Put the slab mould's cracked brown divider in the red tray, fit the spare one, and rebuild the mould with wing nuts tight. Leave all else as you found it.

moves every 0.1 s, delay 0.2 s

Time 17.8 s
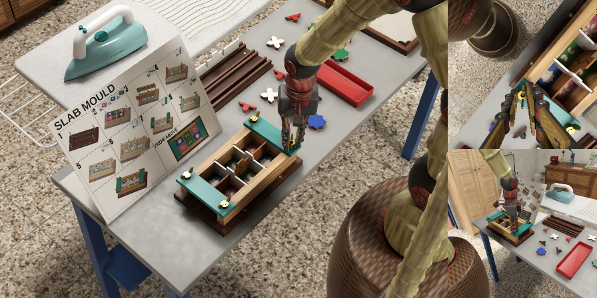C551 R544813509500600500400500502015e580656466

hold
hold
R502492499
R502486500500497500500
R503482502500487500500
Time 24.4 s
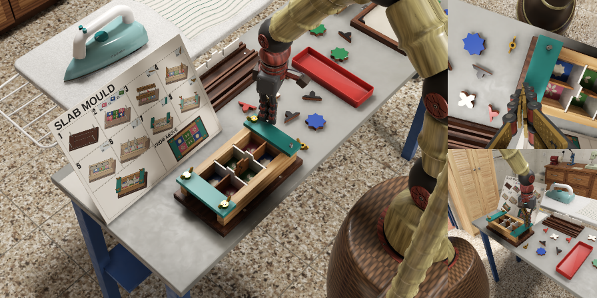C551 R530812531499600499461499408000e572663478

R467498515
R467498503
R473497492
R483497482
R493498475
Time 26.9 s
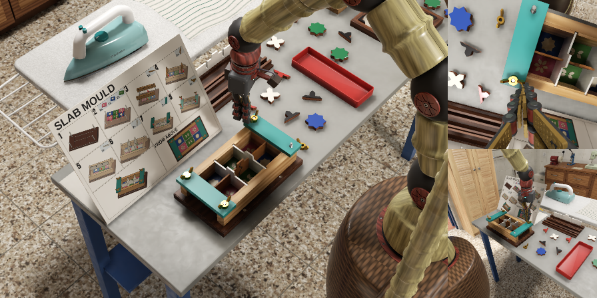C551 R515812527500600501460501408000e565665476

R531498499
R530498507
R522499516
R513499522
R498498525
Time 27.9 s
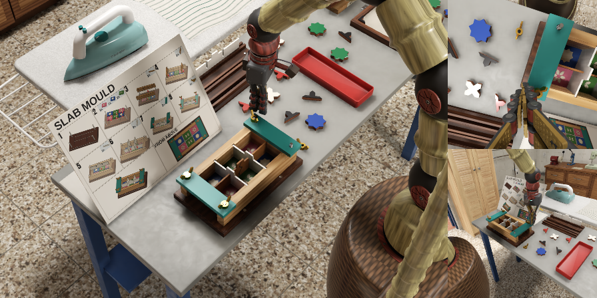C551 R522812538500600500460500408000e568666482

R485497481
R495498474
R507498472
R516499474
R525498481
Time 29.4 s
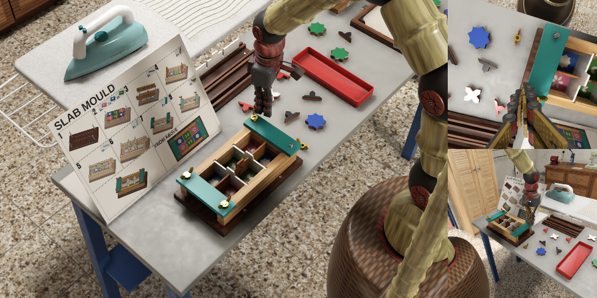C551 R523811538500600500458499409000e568666482

R475498490
R485497481
R495498474
R508498473
R516497476
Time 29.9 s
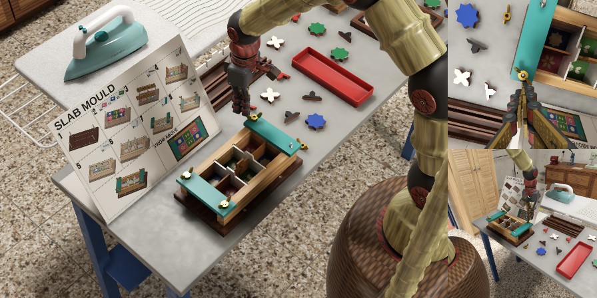C551 R512811533500600500458500409000e563666479

R514489485
R506481496499504500532
R503484504499521500500
R505493508499539500500
R508497508499549500500
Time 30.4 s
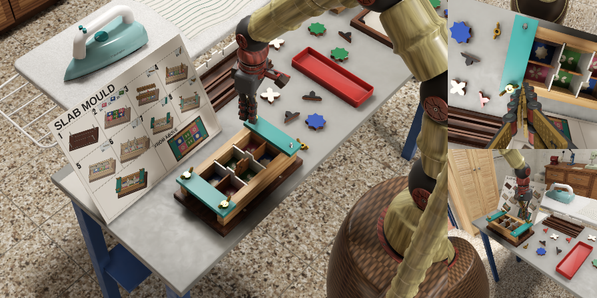C551 R517806526500600500454500411000e568662474

R508497508500551500500
R508497508500551499500
R508497507500547500500
R505498505500530500500
R503498501500512500500
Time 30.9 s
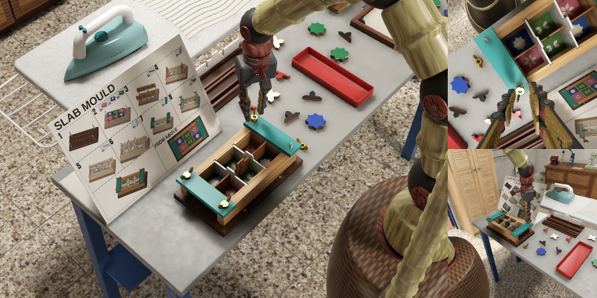C551 R520805531500600500401500487032e570662475

Re494500506
hold
hold
R501507499500500500500
R501514499500501500500
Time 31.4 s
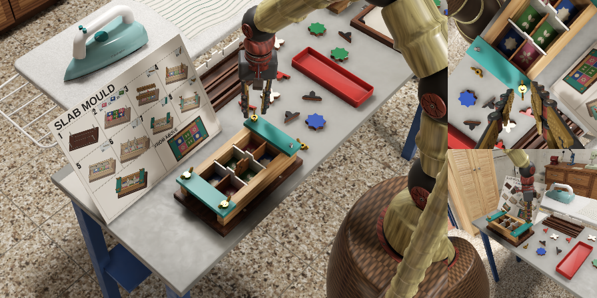C551 R521805531500600500400500498032e569661476

R502518499
R501515500500501500468
R501508500
R501501500
hold
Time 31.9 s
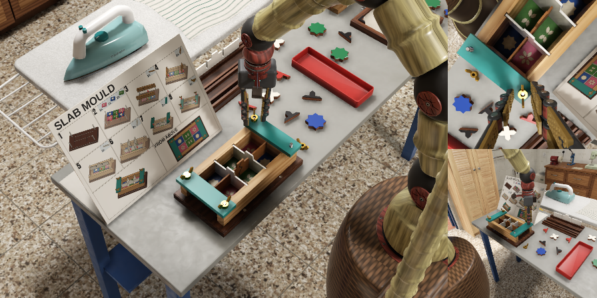C551 R521813531501600500400501499031e566665479

hold
hold
hold
hold
hold
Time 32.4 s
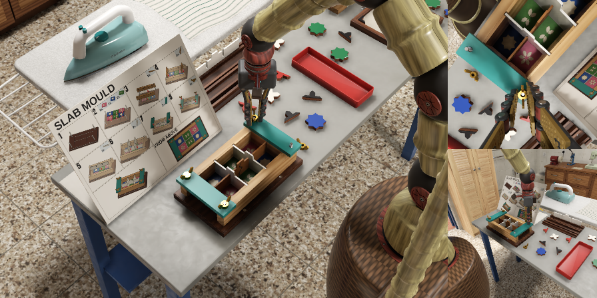C551 R521813531500600500400500499015e567665479

hold
R501497499
R501492499
R502486500500502500500
R504482501500511500500
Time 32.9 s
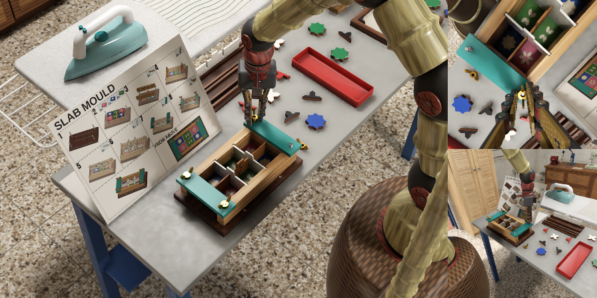C551 R521813531500600500400500499015e567665479

R508483504500522500500
R520490512500532500500
R531498520500538500500
R534508522500538500500
R529517518500533500500
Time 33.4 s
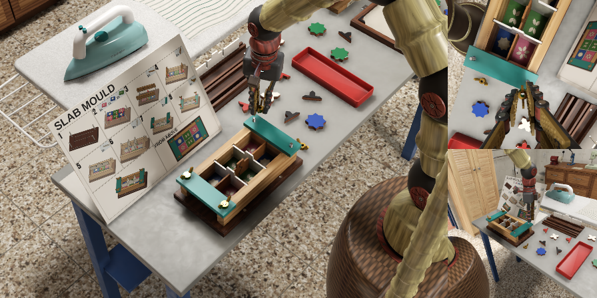C551 R528807536500600500409500541015e572661478

R518533511500520500500
R508545505
R503550500
R501545499
R501533498
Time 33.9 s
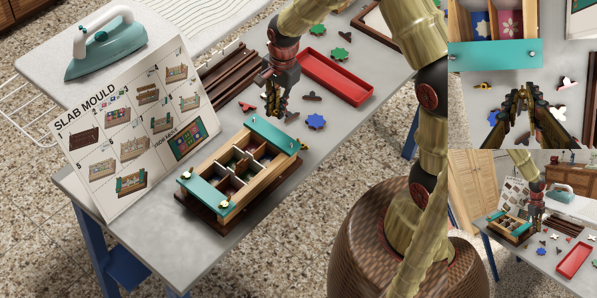C551 R536825541500600499427501568015e570671490

R501520498
R500507499
R500501499
hold
R500500499500500500500
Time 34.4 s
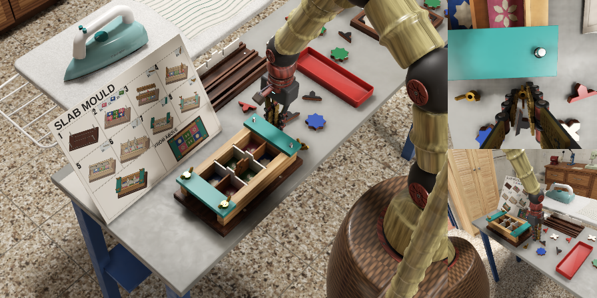C551 R536835541500600500426500568015e567677494

hold
hold
R501498499
hold
hold
hold
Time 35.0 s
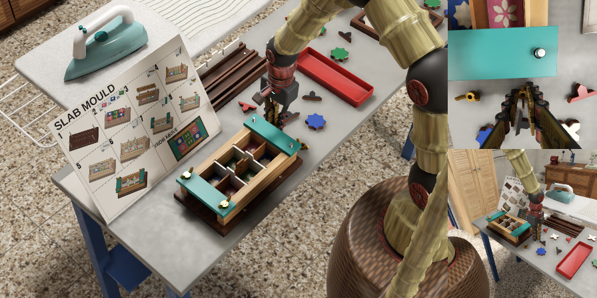C551 R536835541500600500426500568015e567677494

R500499500500500500517
hold
hold
hold
R501499499
hold
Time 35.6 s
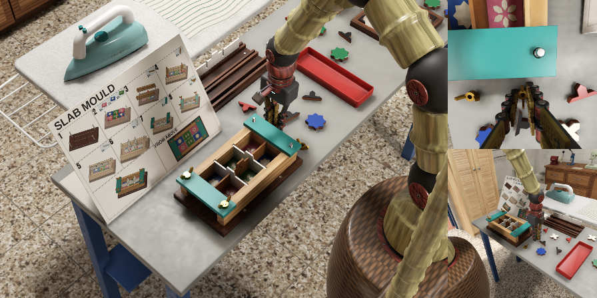C551 R536835541500600500426500568015e567677494

hold
hold
R501499499
R501490499
R501477499
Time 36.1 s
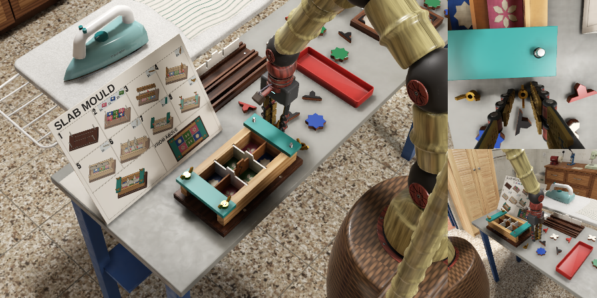C551 R536834541500600500426500568031e567677494

R500460499
R501449498500499500500
R500449499500489500500
R500457499500477500528
R499470495500464500500
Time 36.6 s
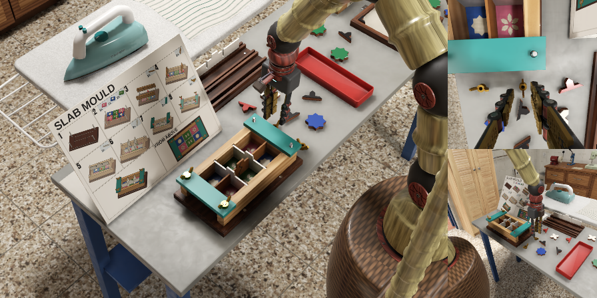C551 R536820541500600500426500567032e572668487

R498479490500455499500
R497488480500450499500
R495495472500450500500
R495500467500450500500
R494501467500451500500
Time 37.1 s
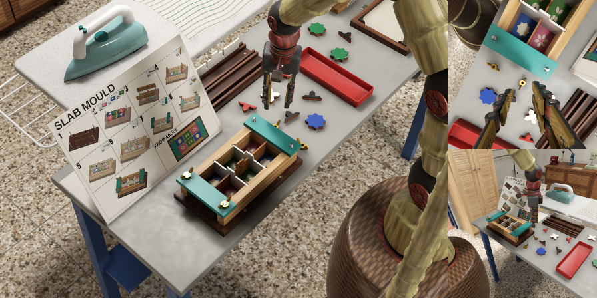C551 R535806537500600501400500508041e576660477

R495504471499456500500
R496507478499463500500
R499506487500477500500
R500502495500491500500
hold
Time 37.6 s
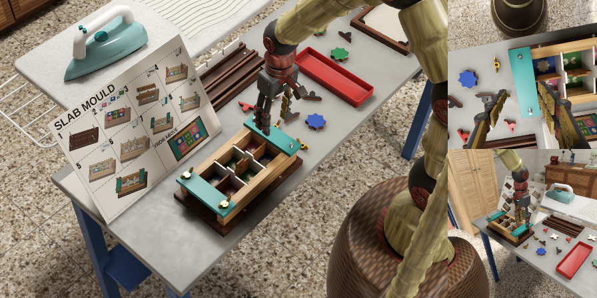C551 R532809521500600500430500429060e575658470

hold
R502506500
R502514500
R502518499
R501515500500500500460
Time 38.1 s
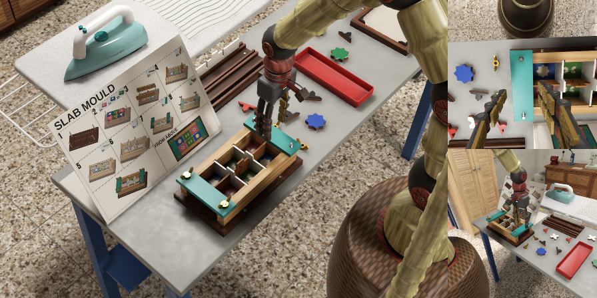C551 R532810521500600500432500426060e575659471

R501508500500500501460
R502502499500500501460
hold
hold
R501499500500500500460
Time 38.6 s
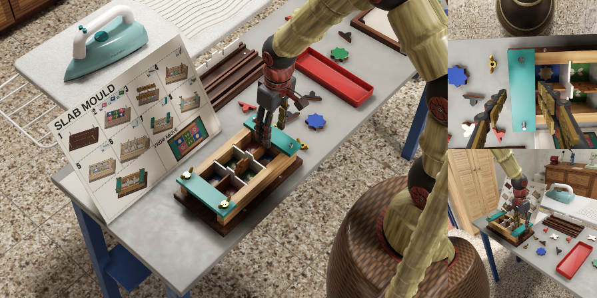C551 R532817520500600500432500426059e572662474

R500499500500500500460
R501499500500500500490
R501499500500500500490
R501499500500500500490
R501498500
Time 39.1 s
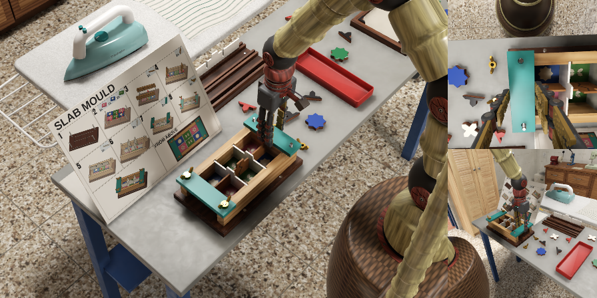C551 R532817520500600500432500426045e572662474

R501492500
R501484499
R501479499
R501477499
R499475498
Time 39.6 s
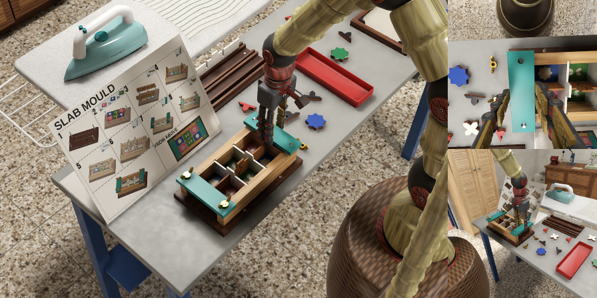C551 R532814520500600500432500426045e573661473

R496475495
R488482485
R478492474
R467498462
R460499454
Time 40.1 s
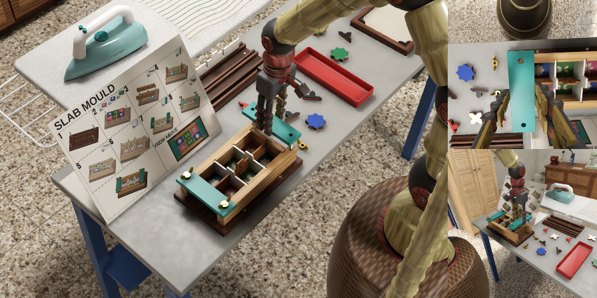C551 R530803518500600500432500426045e577656466

R458499450
R458499450
R458499450
R457499451
R457499451
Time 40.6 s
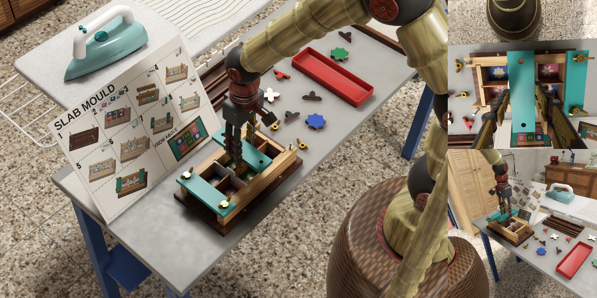C551 R510803495501600501432501426045e569656457

R458500451
R458500450
R458500451
R459500453
R462501456
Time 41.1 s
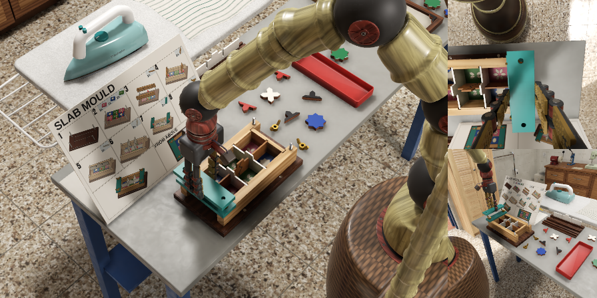C551 R485804466501600501432501426045e554660446

R470509465
R480520476
R490537487
R496549496
R500552500
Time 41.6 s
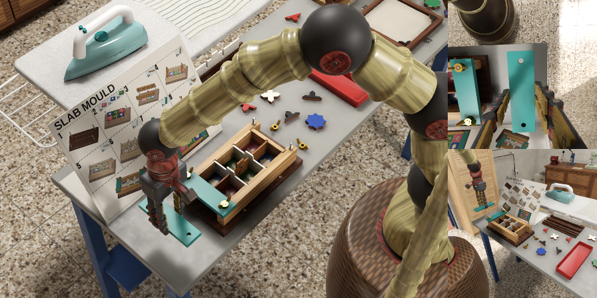C551 R469808449500600501432501426045e544666440

R501546501
R502533500
R502519500
R502507500
R502501501
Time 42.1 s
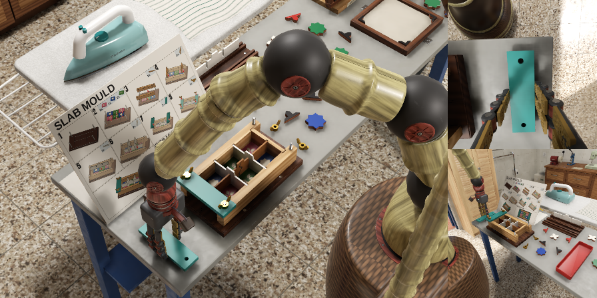C551 R468832447500600500432500426045e531679441

hold
hold
R501500500500500500513
hold
hold
hold
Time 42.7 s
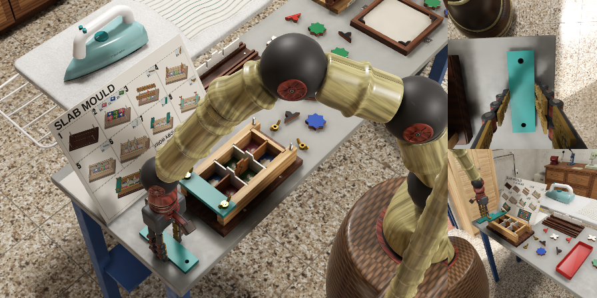C551 R468834447500600500432500426045e530680441

hold
hold
R502496501
R502486500
R501472500
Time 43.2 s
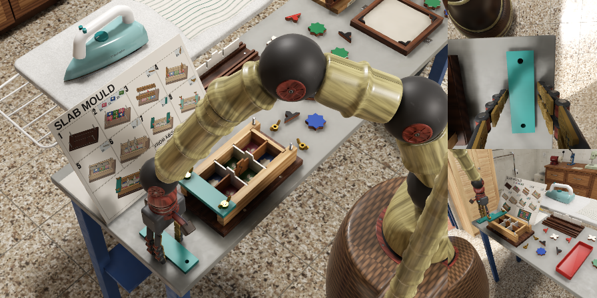C551 R468835447500600500432500426058e530681441

R501456500
R502447500500499500500
R502447500499497500500
R503455502499494499460
R510470508500492499460
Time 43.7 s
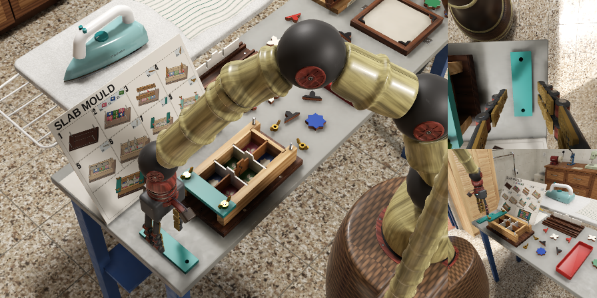C551 R468819447499600500433500426058e539671440

R520482516500490499460
R535490527500488500500
R544493535500486500500
R546496536501487500460
R539498531501488500460
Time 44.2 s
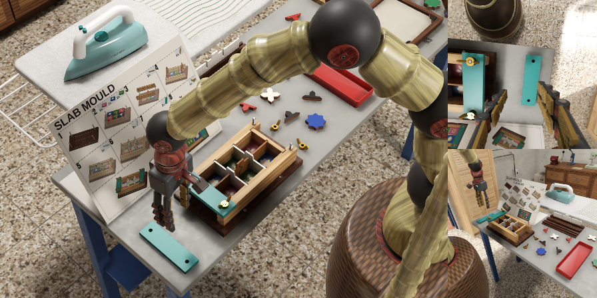C551 R475805454500600499445499416056e551662442

R527506521501491499460
R515513512501495499467
R506519504
R503519501
R502511500
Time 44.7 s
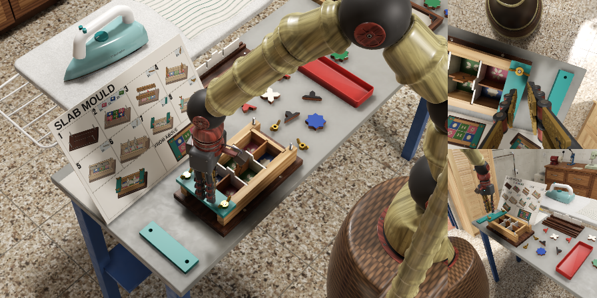C551 R492807467500600500461499408015e559659448

hold
hold
R502498500
hold
R501499498
